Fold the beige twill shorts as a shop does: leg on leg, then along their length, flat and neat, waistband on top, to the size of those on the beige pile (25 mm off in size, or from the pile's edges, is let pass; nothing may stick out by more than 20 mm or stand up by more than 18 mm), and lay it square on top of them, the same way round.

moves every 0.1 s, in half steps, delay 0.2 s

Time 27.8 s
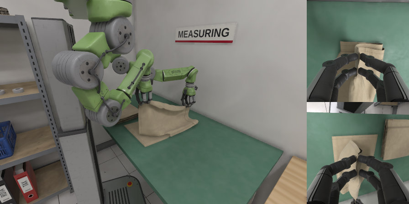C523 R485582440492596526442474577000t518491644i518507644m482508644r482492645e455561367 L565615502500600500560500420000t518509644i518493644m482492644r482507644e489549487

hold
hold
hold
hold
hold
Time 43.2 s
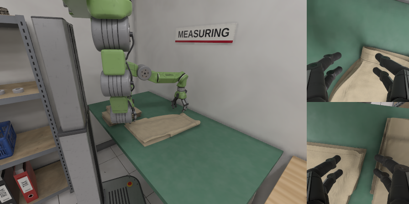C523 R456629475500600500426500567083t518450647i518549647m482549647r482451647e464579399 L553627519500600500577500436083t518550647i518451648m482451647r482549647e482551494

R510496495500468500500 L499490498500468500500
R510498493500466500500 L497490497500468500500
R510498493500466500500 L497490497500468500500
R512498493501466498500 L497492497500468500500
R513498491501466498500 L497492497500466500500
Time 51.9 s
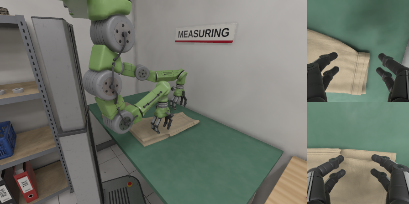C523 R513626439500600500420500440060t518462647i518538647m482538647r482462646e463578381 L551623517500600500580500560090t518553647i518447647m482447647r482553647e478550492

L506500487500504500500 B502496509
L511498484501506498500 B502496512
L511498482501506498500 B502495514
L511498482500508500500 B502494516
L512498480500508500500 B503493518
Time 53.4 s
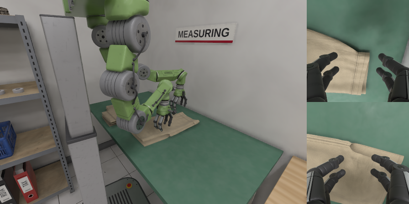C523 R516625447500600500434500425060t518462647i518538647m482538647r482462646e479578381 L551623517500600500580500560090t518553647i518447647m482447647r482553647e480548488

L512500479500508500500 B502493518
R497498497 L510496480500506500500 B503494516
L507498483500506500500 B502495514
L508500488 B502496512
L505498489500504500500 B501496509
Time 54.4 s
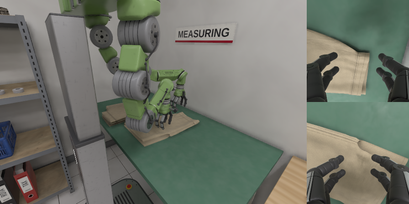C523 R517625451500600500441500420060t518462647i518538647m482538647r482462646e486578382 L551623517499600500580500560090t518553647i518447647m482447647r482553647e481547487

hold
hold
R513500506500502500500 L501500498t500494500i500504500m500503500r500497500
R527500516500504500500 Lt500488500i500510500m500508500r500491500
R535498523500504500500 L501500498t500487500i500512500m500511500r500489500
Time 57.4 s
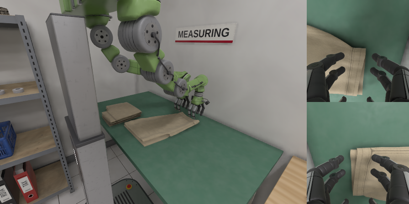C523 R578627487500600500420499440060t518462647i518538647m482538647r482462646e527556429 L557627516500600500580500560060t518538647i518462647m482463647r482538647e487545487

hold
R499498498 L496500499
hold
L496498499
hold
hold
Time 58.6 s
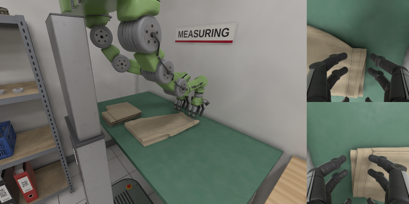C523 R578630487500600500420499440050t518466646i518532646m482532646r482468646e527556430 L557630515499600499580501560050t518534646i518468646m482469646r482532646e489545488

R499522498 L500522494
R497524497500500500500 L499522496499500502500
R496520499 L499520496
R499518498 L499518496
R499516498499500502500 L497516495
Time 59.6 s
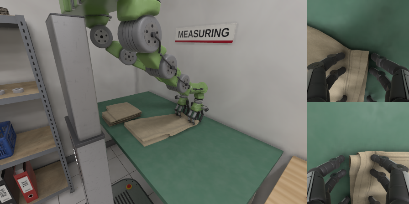C523 R578640487497600499420497440056t518464647i518536646m482536646r482464647e531551434 L559640514498600499580502560056t518536646i518464647m482464646r482535646e496540490

R497502497 L493502496498500499500m500499500e509486505
R497504497t500503500i500498500m500498500r500502500 Lt500498500i500502500m500502500r500498500e512480508
R495504495498500499500t500507499i500491499m500491499r500509499 L491502495499500502500t500494499i500509499m500509499r500491499
R493504494t500502500i500498500m500498500r500502500 L491504495t500498500i500502500m500501500r500498500e485526494
R493504494t500504499i500494499m500494499r500506499 L493504496t500496500i500506500m500505500r500495500e479534492
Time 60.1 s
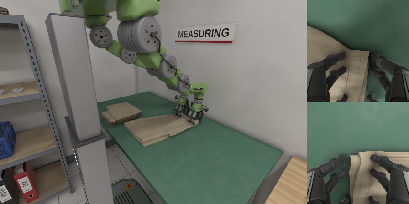C523 R578640487497600498420497440054t518466647i518535646m482535646r482465647e531551434 L558640514498600498580503560053t518535646i518466646m482466646r482535646e498538491

R495502495t500516496i500478495m500478495r500521494 L493502496t500485497i500522495m500521495r500479495e485528494
R493502494500500500500t500528490i500462486m500462486r500538485 L491504495t500472491i500538485m500538486r500462485e487522494
R493502494t500532486i500456478m500457478r500543478 L491502495500500500500t500467486i500544477m500544478r500456477e487522496
R493500494t500522491i500471486m500471485r500528486 L491498495t500478491i500528486m500530486r500471486e488520497
R493498494500500500500t500518493i500479491m500479491r500520492 L491496495t500486496i500517494m500521492r500479492e490516497
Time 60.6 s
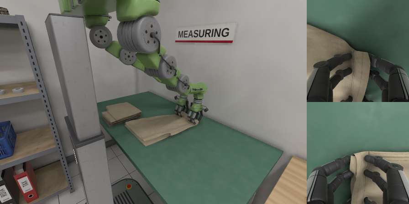C523 R577640486497600497420496441010t518485642i518512640m482510640r482491639e530553433 L557641513497600498580504560002t518512641i518494638m482491640r482509640e494545489

R491498493t500509498i500489498m500487496r500512497 L490498493500500500500t500492498i500510498m500513496r500487496e492512498
R491498493t500499502i500502504m500500502r500499503 L490498493t500502502i500496504m500500502r500500502
R491500493t500492503i500513506m500511504r500489505 L489498495t500509503i500486506m500489504r500511504
R492502491499500502500t500494503i500512506m500510505r500490505 L489500495t500507504i500487506m500490505r500510505
R492502491t500495503i500511505m500510505r500491504 L489500495499500502500t500505503i500488504m500489504r500510504
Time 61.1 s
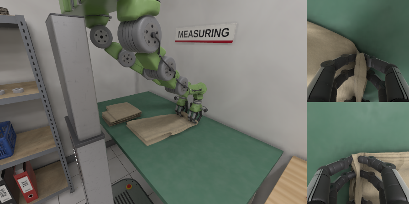C523 R576640485497600498420496441010t518485645i518510643m482511643r482488644e529555431 L556640512497600498580504560008t518514644i518490643m482490643r482511644e491550487

R491502493t500499501i500505503m500505503r500499501 L489502495t500501501i500492503m500491504r500507503
Rt500506498i500494499m500494498r500509497 Lt500499500i500493502m500492503r500506502
Rt500510496i500489496m500489496r500515495 Lm500493502r500506502
Rt500506498i500493498m500492498r500509497
Rt500502500i500498500m500497500r500503500 Li500497501
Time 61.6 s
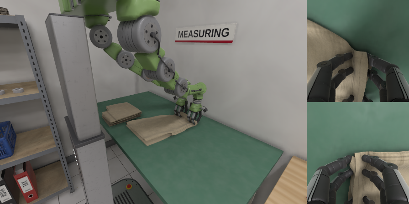C523 R575640485496600497420495441014t518483646i518514645m482514645r482485646e528556431 L555640511496600497580504560023t518519647i518480647m482482647r482518646e490551487

Rt500500501i500500501m500500501r500500501 Li500498501
Ri500501501m500501501r500499501 Lr500506502
Ri500500501 Li500499501
Li500499500
Ri500500501 Li500499500
Li500499500m500496501
Rt501500500i500501501m500501501 L493506496502500499500i500499500
L491504495507500491500i500501500
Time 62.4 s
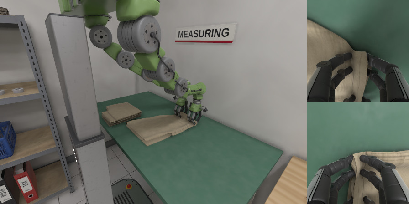C523 R575640485496600497420495441010t518485646i518511645m482512645r482488646e528556431 L555640511496600497580505560023t518518647i518480647m482481647r482518647e490551487

Rr500499500 L491502495510500488500t500503500i500498500m500494501r500508502
L492502498507500490500i500497500m500493501r500508501
L498502499504500495500t500504499i500495500m500491501r500507500
Ri500501501 L501502502502500499500i500494500m500491501r500503499
L501504502t500503500i500494500m500490501r500499499
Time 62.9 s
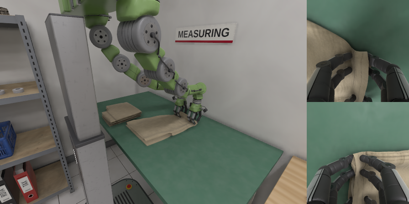C523 R575640485496600497420495441011t519485646i518512645m482512646r482486646e528556431 L555639511504600503580495559027t518522647i518479647m482478646r482526648e482559483

Rm500501501r500501500 L499504502t500504500i500493500m500490501r500499499
L499502502t500505500i500492500m500489501r500502499
L501504502499500502500t500504500i500493500m500489501
L501504502t500504500i500493500m500489501r500504500
L499504502499500502500t500503500i500494500r500503500
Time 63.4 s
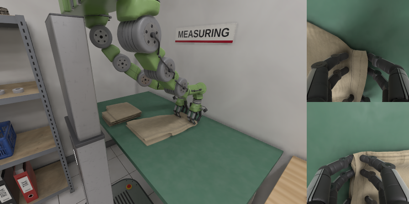C523 R575640485496600497420495441011t519485646i518512646m482512646r482486646e528556431 L557639512504600503580495559042t518528646i518470646m482470646r482528647e484557484

L499504502499500502500t500505500i500493500m500489500r500505500
L501504502497500503500i500494500
L503508503496500505500
L501510502495500509500i500498501m500495501
L494508498493500509500i500500501m500497501
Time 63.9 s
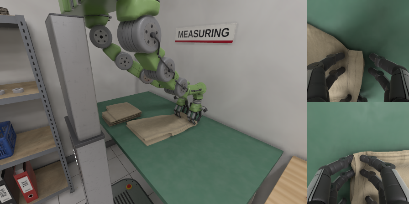C523 R575640485496600497420495441011t519485646i518512646m482512646r482486646e528556431 L558640513501600501580499559055t518533646i518462646m482462646r482533647e489552487

Li500502500m500499501e527454514
Li500502500m500500501
Li500503500m500500501
Lm500501501
Li500504500m500502501
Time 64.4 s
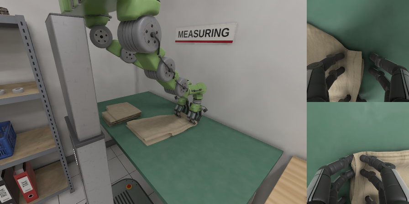C523 R575640485496600497420495441011t519485646i518512646m482512646r482486646e528555431 L558640513497600497580504559054t518533646i518463646m482463646r482534646e496541490

hold
Rt499505498i500494498m500494498r500508497 Lt500496500i500504500m500504500r500496500
Rt499516493i500479490m500479490r500523489 L493504496i500505500m500505500r500495500
Rt500526486i500466478m500465478r500536478 L493504496502500501500t500495500i500505500r500495500
Rt500529483i500462473m500461472r500539473 L491504493t500495500i500505500m500505500r500495500e493516496
Rr500538473 L491504493500500500500t500495500i500505500m500505500r500495500e489520495
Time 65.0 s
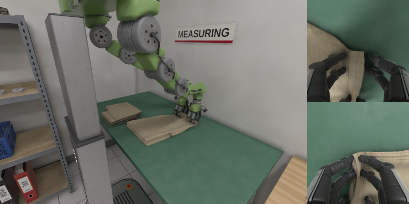C523 R575640485496600497420495441003t518489645i518508644m482509645r482492644e528555431 L557640513497600497580504559045t518529646i518468646m482466646r482530647e495542490

Rt500528483 L491504495499500502500t500495500i500505500r500495500e490514497
L491504495499500502500t500496500i500504500m500504501r500495500e496504499
L491504495t500496500i500504500m500504501r500495500
L489504495499500502500t500496500i500504500
L490504493t500496500i500504500m500504500r500495500
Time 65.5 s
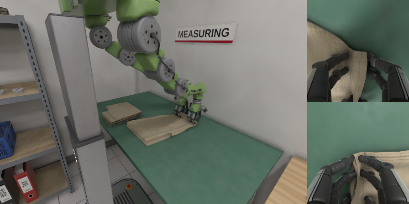C523 R575640485496600497420495441003t518489645i518508644m482509644r482492644e528556431 L556640512495600496580506559031t518521646i518475646m482472646r482523646e493545489

L490504493499500502500t500496500i500504500m500504500r500495500
L488504492t500496500i500504500m500504500r500495500
L487504494t500496500i500504500r500495500
L488504492t500495500i500504501m500503501r500495500
Ri500462473 L490504493t500495500i500504501m500503501r500495500
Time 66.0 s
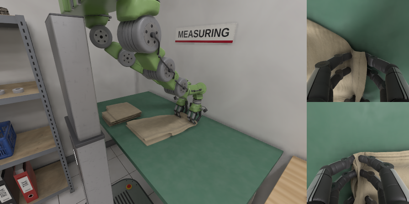C523 R575640485496600497420495441003t518489645i518508644m482509644r482492644e528556431 L555640511495600496580507559020t518516646i518480646m482478646r482518647e491548488

L489504495t500495500i500504500m500503501r500495500
L489504495501500498500t500495500i500505500m500504501r500494500
L491504495t500495500i500505500r500494499
L491504495502500499500t500495500m500504500r500493499
Lt500495500i500505500m500505500r500492499
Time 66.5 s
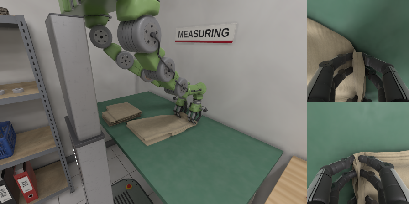C523 R575640485496600497420495441003t518489645i518508644m482509644r482492644e528556431 L554640510496600496580506559007t518509647i518486647m482483646r482515648e488553486

L494504498502500499500t500494499i500505500r500497499
Lt500493499i500506500m500501500
Lt500494497i500507497m500505498r500490496
L494506498t500482490i500525487m500524489r500471486
Lt500471481i500539474m500539477r500457473
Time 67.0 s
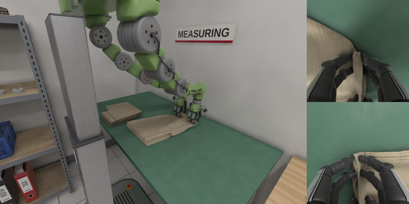C523 R575640485496600498420495441003t518489645i518508644m482509644r482492644e528556431 L554640510497600498580504560003t518506648i518487648m482485646r482514648e486555485

Lt500467476i500545467m500541471r500456466
Lt500468477m500539472r500457467
Li500544468m500539473
hold
R497502495 L494502498501500498500
R495494495 L494496498
R493488494 L492488498
R493480494501500498500 L491482495
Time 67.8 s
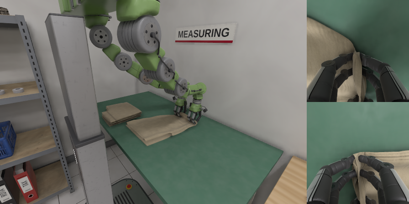C523 R575639484496600497420495441003t518489645i518508644m482509644r482492644e528556430 L553639510498600498580503560000t518504646i518488646m482490644r482508646e485556485

R492474491 L490476493502500499500
R490470491501500498500 L488470492
R490470491501500498500 L488470492501500498500e483516493
R488470490501500498500 L488470492501500498500e485516494
R488470490501500498500 L485470494e485512494
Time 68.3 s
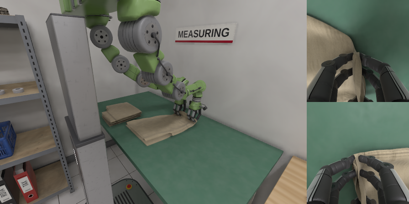C523 R573634483497600498420497441002t518489645i518508644m482509644r482492644e524561426 L552634508499600499580502560000t518504646i518488646m482490644r482508646e480561482

R488470490501500498500 L488470492501500498500
R486470490501500498500 L486472492
R486472490 L484472489502500499500
R486474490 L486474490
R487476488501500498500 L486476490
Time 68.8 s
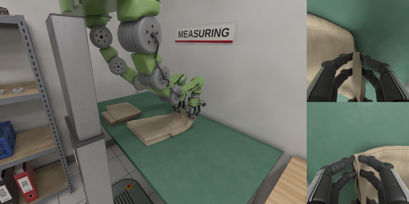C523 R570625481499600499420499441002t518489645i518508644m482509644r482492644e520564422 L548626506501600500580499560000t518504646i518488646m482490644r482508646e474564480

R488476490 L488478492
R490482491 L488482492500500500500
R491486493500500500500 L491484495
L493492496
R497498497
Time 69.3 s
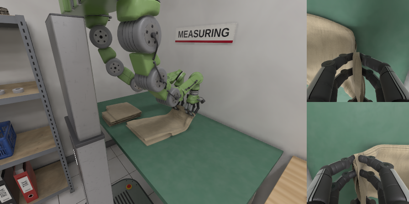C523 R567620479500600500420500440002t518489645i518508644m482509644r482492644e517566420 L545621504501600501580499560000t518504646i518488646m482490644r482508646e472565478

hold
hold
hold
R499496498 L496498499501500498500
R491488493501500498500 L491490495
R483482487503500497500 L482480489503500497500
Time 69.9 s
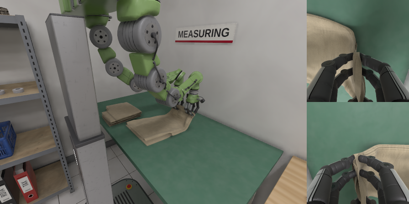C523 R567620479500600500420500441002t518489645i518508644m482509644r482492644e517566420 L545620504501600501580499560000t518504646i518488646m482490644r482508646e471566478

R478474481503500497500 L478474483
R473470478503500497500 L474470480503500497500
R471468477503500497500 L473466480504500495500
R471468479501500496500 L471466479
R473468480501500496500 L472468482503502497500
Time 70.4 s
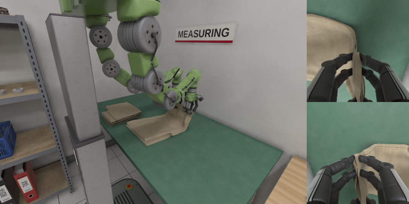C523 R562614475503600503420504441002t518489645i518507644m482509644r482492644e511569414 L541614500504600503580495560000t518504647i518488646m482490644r482508646e465568475

R474470480503500497500 L474470482503502497500
R476472483503500497500 L478472483503500497500
R482478484501500496500 L481478486
R488488490 L488488492
L496496499500500500500
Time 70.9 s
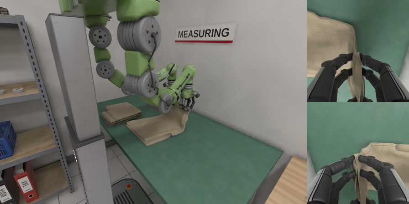C523 R555606470507600506420509441002t518489645i518507644m482509644r482492644e506570409 L534606495508599506580490559000t518504647i518488646m482490644r482508646e458569472

L499498502
hold
hold
B498500500
B489500500
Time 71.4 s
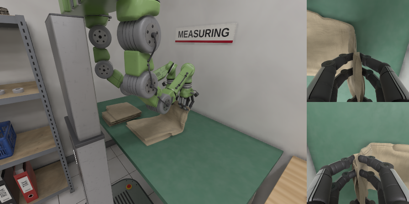C523 R555605470507600505420509441002t518489645i518507644m482509644r482492644e506570409 L534606495508599506580490559000t518504647i518488646m482490644r482508646e458569472

B475500500
R493494494 B460500500
B449500500
B442501500
B440501500
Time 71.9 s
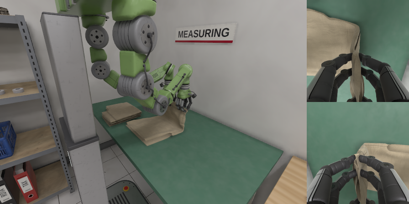C523 R546606463506600505420508441002t518489645i518507644m482509644r482492644e493570399 L525606488508600506580490559000t518504647i518488646m482490644r482508646e445569462

B442500500
B448500500
B458500500
B471500500
L503502503 B485500500
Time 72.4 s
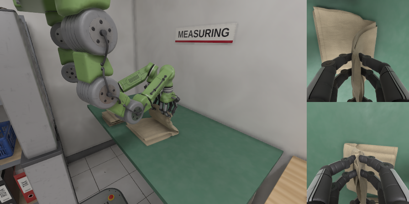C523 R519605444507600505420509441002t518489645i518507644m482509644r482492644e470570382 L498605469508599506580489559000t518504647i518488646m482490644r482508646e422569445

hold
hold
hold
hold
hold
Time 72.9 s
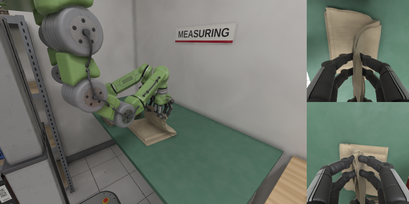C523 R516605441507600505420509441002t518489645i518507644m482509644r482492644e467570380 L495606466508599506580490559000t518504647i518488646m482490644r482508646e419569443

hold
hold
hold
hold
hold
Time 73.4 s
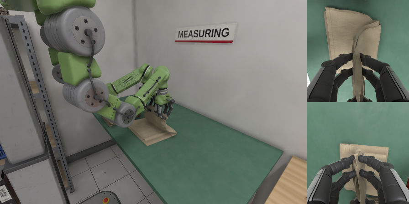C523 R515605440507600505420509441002t518489645i518507644m482509644r482492644e467570380 L494605466508599506580490559000t518504647i518488646m482490644r482508646e419569443

hold
hold
R490504493503500497500 L491504493503500497500
R486512490504500493500 L486512490504500495500
R483516487504500493500 L485518487504500493500
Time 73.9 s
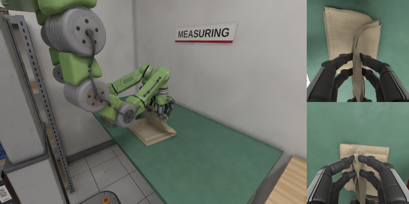C523 R515606440508600506420510441002t518489645i518507644m482509644r482492644e466570379 L494606466509599507580489559000t518504647i518488646m482490644r482508646e418570442

R482518484507500491500 L483520487507500491500
R480522484509500490500 L481522486507500490500
R478524483509500490500 L480526484507500490500
R476528481508500488500 L478526483508500488500
R476530481508500488500 L478528483508500488500
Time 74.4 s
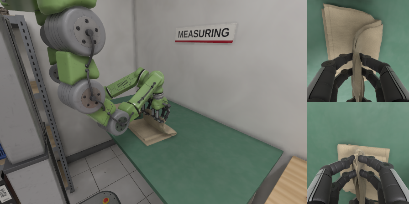C523 R511611437515598512421519441002t518489645i518507644m482509644r482492644e458576370 L491611463516598512579480558000t518504647i518489646m482490644r482508646e408575439

R474530480510500488500 L476530483510502488500
R474530480510500488500 L476530483510500488500
R474530480510500488500r500538472 L476530483508500488500
R474530480509500490500 L476530483507500490500
R476530483507500490500 L476530483507500490500
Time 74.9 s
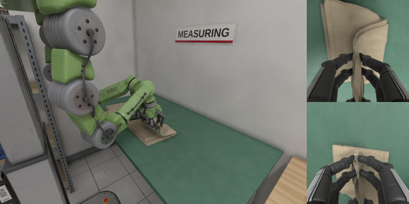C523 R505619433526595519424532443002t518489645i518507644m482509644r482492644e448580356 L485620459526594520576467556000t518504647i518489646m482490644r482508646e393579435

R478530483507500490500 L478528483507500490500
R476528483507500490500 L478528483507500491500
R478526483507500490500 L478526483507500491500
R479526486507500491500 L479524486507500491500
R481524486506500493500 L482522489505500491500
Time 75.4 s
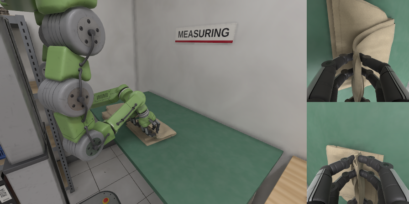C523 R499628428535590526428544446002t518489645i518506643m482509644r482492644e442580343 L479628454535590526572456553000t518504647i518489646m482491644r482509646e380580434

R485520487506500493500 L484518489504502493500
R488516490506500493500 L486516492504502495500
R491508493 L491508495
L497502497501500498500
hold
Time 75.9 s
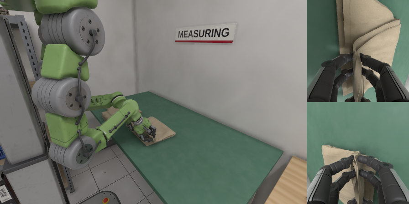C523 R495633425540587530430550449002t518488645i518506643m482509644r482492644e440579336 L476633452540587529570450551000t518505647i518489646m482491644r482509646e374580435

R500500500
hold
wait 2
L499500502
hold
hold
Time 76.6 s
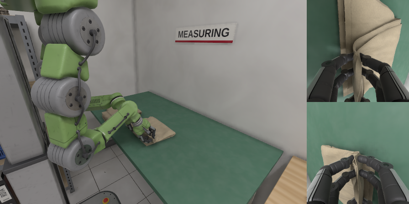C523 R495633425540587530430550449002t518488645i518506643m482509644r482492644e440579336 L476633452540587529570450551000t518505647i518489646m482491644r482509646e373580435

hold
R495498496501500498500 L493498496501500498500
R491496493 L488496492503500497500
R488496490503500497500 L486496490503500497500
R487496488504500495500 L484496489503500497500
R485498485504500495500 L482498489504500495500
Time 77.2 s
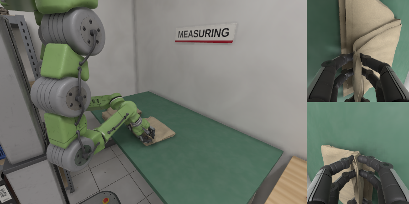C523 R494632424541586530431551449002t518488645i518506643m482508644r482492644e439578334 L474633451542586531569448551000t518505647i518489646m482491644r482509646e371579435

R483498487505500495500m500462473 L482498489504500495500
R485500487506500493500 L482498489504500495500
R485500487504500493500 L482500489504500495500
R485502487 L482502489504500495500
R487504488503500497500 L484504489504500495500
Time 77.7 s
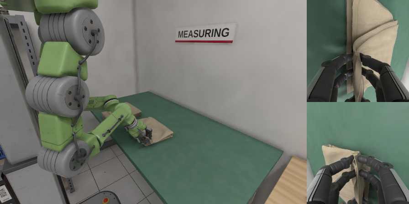C523 R490632421546582534434557451002t518488645i518506643m482508644r482492644e439576326 L470632448545583533567444549000t518505647i518489646m482491644r482509647e365578438

R488510490503500497500 L486508490504500495500
R488514490503500497500 L486512492
R490514491503500497500 L488514492501500496500
R492516491501500496500 L490516493
R493514494501500496500 L490514493502500499500
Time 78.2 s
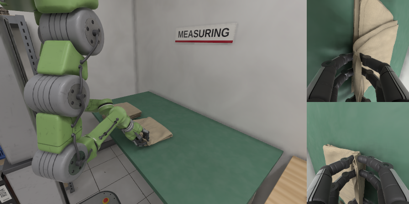C523 R487635419548580536435560453002t518488645i518506643m482508644r482492644e441575322 L467635445549580536564440547000t518505647i518489646m482491644r482509647e362577441

R495512495 L491512495502500499500
R497508495
R499504498
hold
hold
